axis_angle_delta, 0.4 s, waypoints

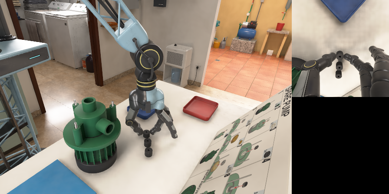R 736 66 34, 4 2 -100, 90 43 4, 22, tips 0 -25 175, 30 94 176, 0 21 178, -30 95 177. Base. Camera 896 -412 467, -29 81 -51, 94 35 3

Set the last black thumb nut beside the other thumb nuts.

position: 0.0 0.0 1.2; rotation: 0.04 0.10 -0.99 0.3; gripper: 3.2; thumb: 0.0 -0.6 0.0; index: 0.0 0.7 -0.3; middle: 0.0 0.8 0.0; ring: 0.0 0.7 -0.4
base: 0.0 0.0 -0.1
